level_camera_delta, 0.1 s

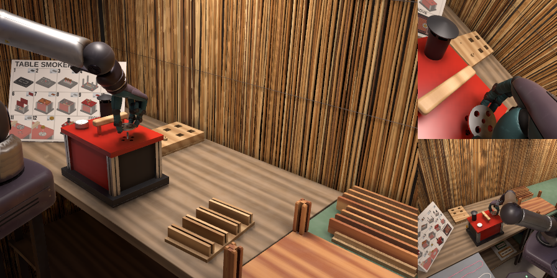R -214 449 1163, 0 100 -1, 48 1 88, 43, tips 16 14 124, 24 72 125, 6 72 125, -10 42 56, -22 42 51. Base. Camera 654, 1 39 92, 100 -2 0

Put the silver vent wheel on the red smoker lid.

R500508501500500500485t501517497i499490498m500491497r500500500l501499501 B500500500
